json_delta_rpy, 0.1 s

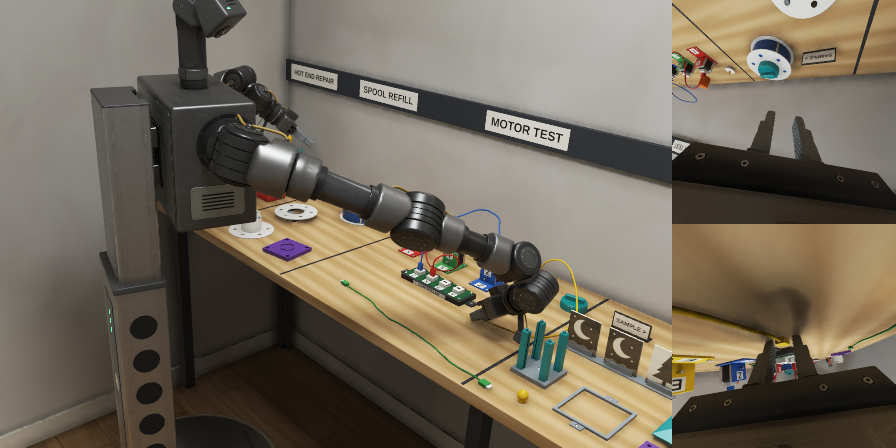R 619 -380 816, -4 75 -66, -100 -5 0, 25. L 509 406 1044, 74 -20 -64, 26 97 0, 26. Base. Camera -328 -1478 1615, 41 83 -38, 90 -44 3

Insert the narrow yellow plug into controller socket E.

{"right": {"position": {"x": -0.1, "y": 0.1, "z": -0.4}}}
